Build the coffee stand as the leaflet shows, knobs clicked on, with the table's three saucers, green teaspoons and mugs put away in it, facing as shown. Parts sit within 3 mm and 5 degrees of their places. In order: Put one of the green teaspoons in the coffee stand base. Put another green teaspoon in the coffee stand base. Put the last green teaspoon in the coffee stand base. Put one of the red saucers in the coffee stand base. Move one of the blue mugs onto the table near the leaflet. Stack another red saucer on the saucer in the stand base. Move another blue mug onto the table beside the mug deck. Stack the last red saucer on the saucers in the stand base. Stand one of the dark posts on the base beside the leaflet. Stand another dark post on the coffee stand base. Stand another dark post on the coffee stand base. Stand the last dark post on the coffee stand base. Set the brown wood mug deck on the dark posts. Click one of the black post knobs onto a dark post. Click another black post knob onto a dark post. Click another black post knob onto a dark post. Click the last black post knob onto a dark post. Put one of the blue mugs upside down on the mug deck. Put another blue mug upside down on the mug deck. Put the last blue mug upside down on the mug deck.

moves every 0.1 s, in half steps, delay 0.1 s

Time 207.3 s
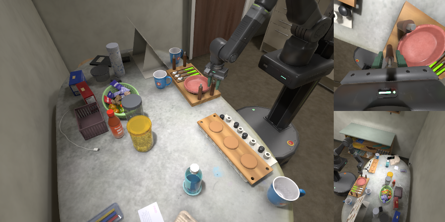C547 R558666448500600501419499559036e602524449

R505426484500502500500
R505418463500506500500
R510444425500512500500
R512476393500516498540
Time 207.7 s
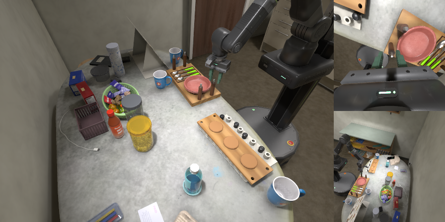C547 R558650442499600501421499562036e613516448

R512496379500518498540
R514504378498518500540
R515506380498518500540
R515506380498518500538
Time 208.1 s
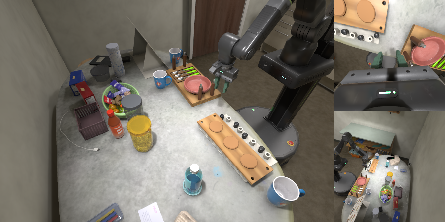C547 R561650415500600501431499572059e616520434

R514508378498518500500
R512512379498518500500
R513518383500518500500
R513524387500518500500
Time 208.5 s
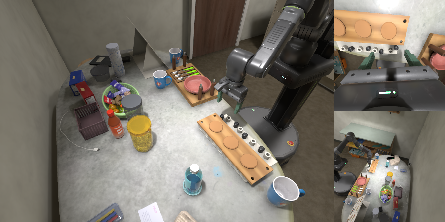C547 R563652388500600501442499581086e618528420

R512534395498516500500
R509544411498514500500
R506546447498508500500
R502540480
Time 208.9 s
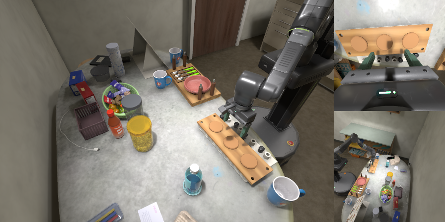C547 R566661366500600501451499587086e618540408

R502520496
hold
hold
hold
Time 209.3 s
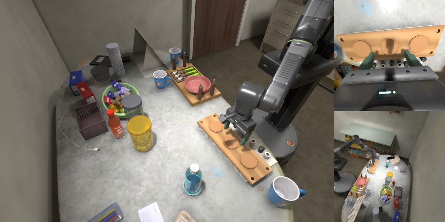C547 R566665365500600500451500587086e618542406

R500498502500502500500
hold
R500510502
R500528504
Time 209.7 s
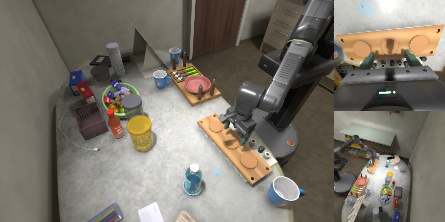C547 R566666364500600500452500588086e617542406

R500544504
R500550502
R500544502
R500532504
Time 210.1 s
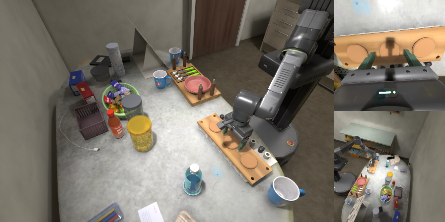C547 R566676365500600501452500588086e615549403

R500518502
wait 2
R502500502500500500460
R502500502500500500460
R502498504500500500460
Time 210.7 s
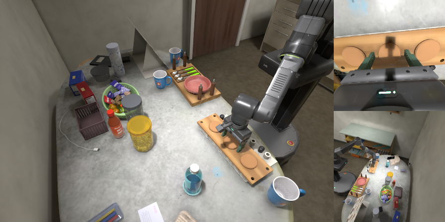C547 R565679365500600500452500588086e614551402

hold
R500498502500500500460
R500500502500500500460
R500500502500500500490
R500500502500500500490
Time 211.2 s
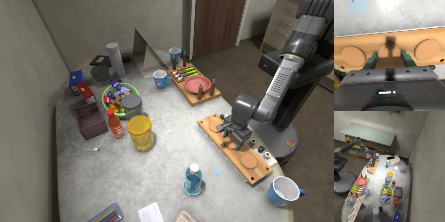C547 R566678365500600500452500588067e614550402

R500500502500500500490
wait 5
R500482502
R500460506
R494434525
R488416547
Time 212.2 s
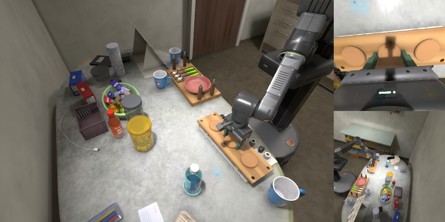C547 R565673366500600500452500588067e615545405

R483406564
R480404576500502500500
R477408584
R473416590500502500500
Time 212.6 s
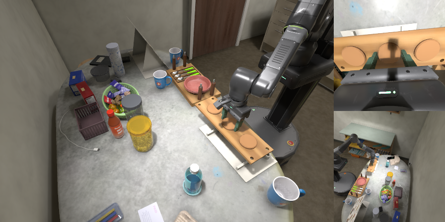C547 R561653380500600500453500588067e617529420

R472430601
R468444609500504500500
R467458615
R467470619
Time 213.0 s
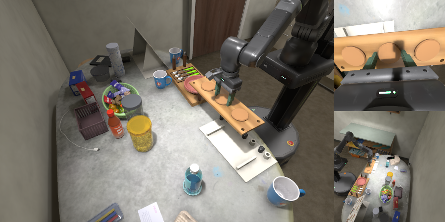C547 R554639403500600499455501589067e617519435

R467482619502502500500
R465492621502504500500
R465498621
R465500621500504500500
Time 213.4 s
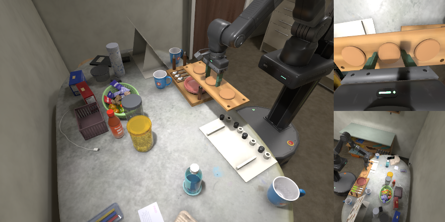C547 R547636429500600500456500590067e613516448

R465504621
R467508621
R467514619502502502500
R467518617502504502500
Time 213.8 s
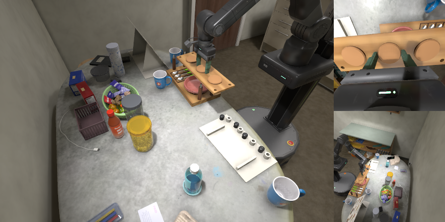C547 R539638456501600500457501591067e606517461

R467526611
R472534599500502500500
R481536568
R493532535
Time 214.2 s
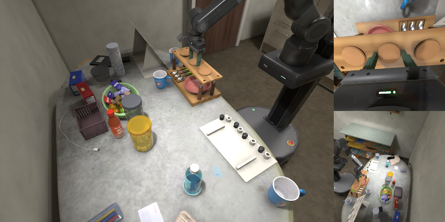C547 R532645479501600500459501591067e598523471

R499518510
R500504502
hold
hold
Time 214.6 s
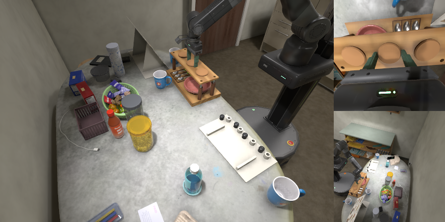C547 R531649482500600500459500591067e596525471

hold
hold
R504496498
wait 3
R502500498
R502504498
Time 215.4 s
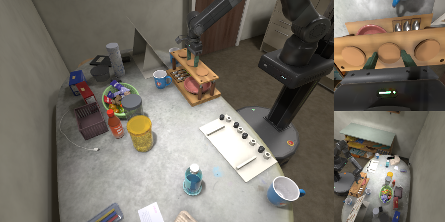C547 R532649482500600500459500591067e596525471

R502508500
R504508500
R504508500
R502508500
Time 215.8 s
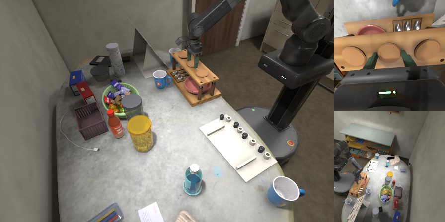C547 R532651482500600500459500591067e595526471

R502508500
R502506500
R502506500
R502508500
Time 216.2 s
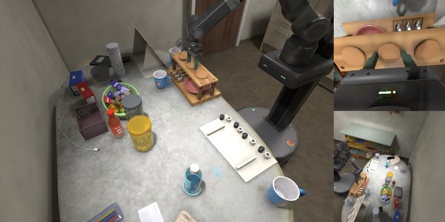C547 R532653482500600500459500591067e594527471

R502508498
R504508498
R504508500
R502508500
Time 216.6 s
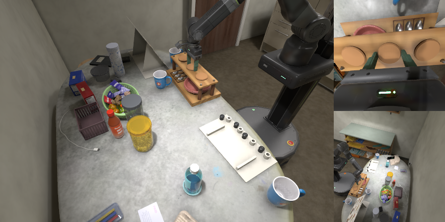C547 R532656482500600500459500591067e592528471

R502508500
R502496500500500500500
hold
hold
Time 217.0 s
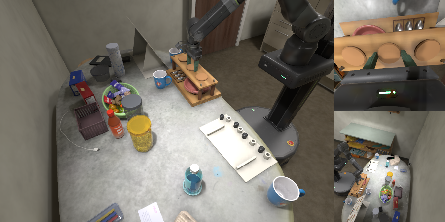C547 R532656482500600500459500591067e592528471

hold
hold
hold
R502498500500500500513
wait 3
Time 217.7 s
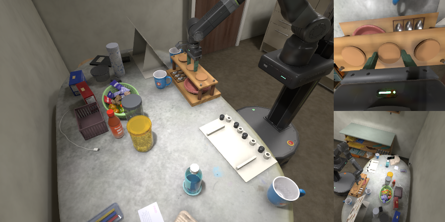C547 R532656482500600500459500591070e592528471

hold
hold
R504492498
R504472498
R509454485500504500500
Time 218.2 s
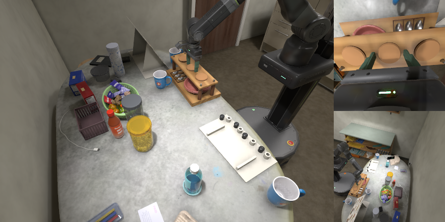C547 R532655482500600500459500591080e594527471

R524446450500510500500
R538450417500514500500
R546460398500516500500
R550474392500516500460
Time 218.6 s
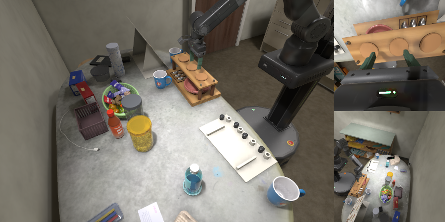C547 R537644469500600500467500594080e604519463

R551484390500518500460
R551492390500518500460
R549500390498518500461
R549512390498518500500
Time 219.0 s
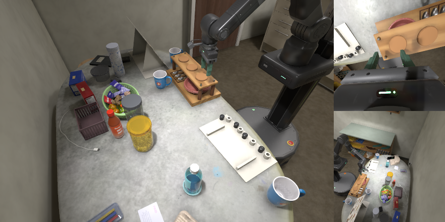C547 R548641444500600501480499598041e612515451

R550526394500518500500
R548544400500518500500
R541564408498516500500
R536578421498512500500
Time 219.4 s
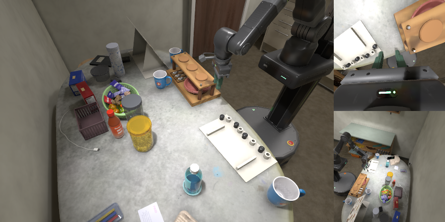C547 R559649421500600501494499600033e614520437

R531588433498510500500
R524584450498508500500
R514566473498506500500
R507544489
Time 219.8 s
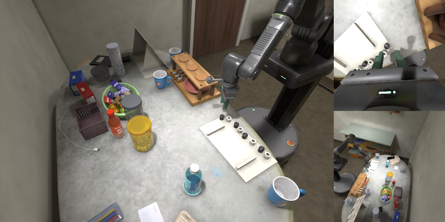C547 R564668407500600501502499600033e610531424

R502520498
hold
hold
hold
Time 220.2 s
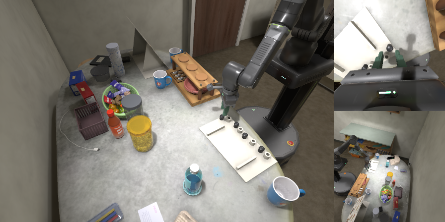C547 R565672406500600500502500600033e609533423

hold
hold
R500498504
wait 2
R500500502
hold
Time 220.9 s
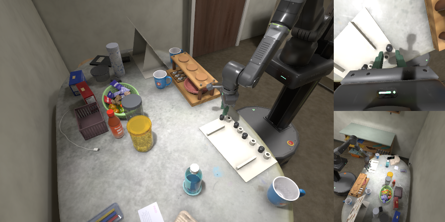C547 R565672407500600500502500600033e608533423

R500504502
R500516502
R502530500
R502538500
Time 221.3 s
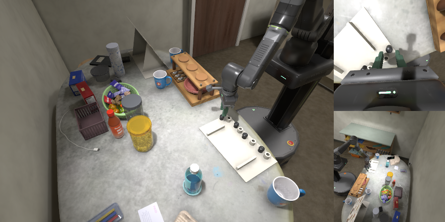C547 R564676407500600500502500600033e607536422

R500538502
R500530502
R502520502
hold
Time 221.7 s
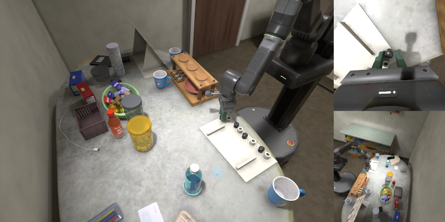C547 R564683407500600500502500600033e604541419

hold
R500498502500500500466
hold
hold
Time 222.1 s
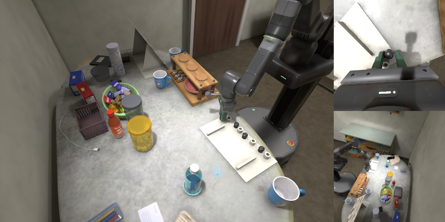C547 R564683407500600500502500600026e604542419

hold
hold
hold
R502480500
R500460504
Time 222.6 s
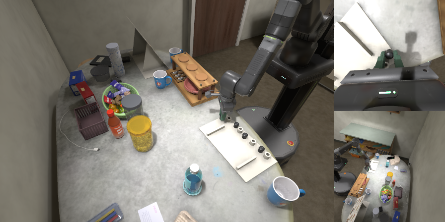C547 R564682406500600500502500600023e604540420

R493442519
R481428536
R470416557
R462412573500502500500
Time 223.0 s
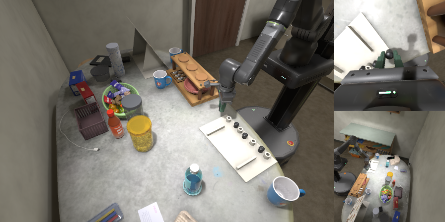C547 R560666414500600500502500600023e608529430

R456418584
R453426588502502500500
R449440594502502500500
R448454600500504500500
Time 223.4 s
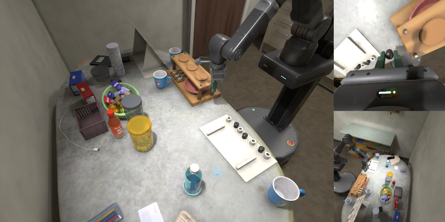C547 R550650433500600500504500600023e608520445

R444466605
R444476607502502500500
R442486609502502500500
R442494609
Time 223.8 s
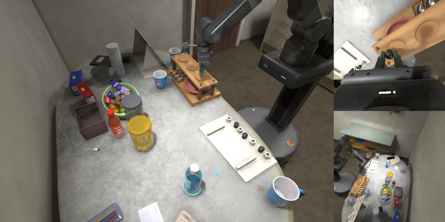C547 R537645457500600500506500600023e603521459

R442498609500502502500
R442498609500504502500
R442498609
R442498609502502500500
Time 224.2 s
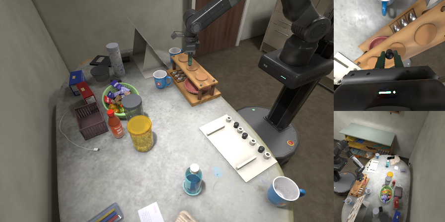C547 R524644482500600499508501600023e594526472

R442498609502502500500
R442500607500504502500
R446504603
R451510594
